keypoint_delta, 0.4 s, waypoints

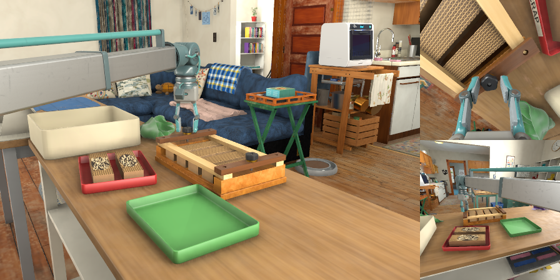R -74 279 1144, 0 100 0, -100 0 10, 40. Camera 1179, 0 27 96, 100 0 0

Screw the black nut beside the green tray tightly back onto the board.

R501500500480501549517499450
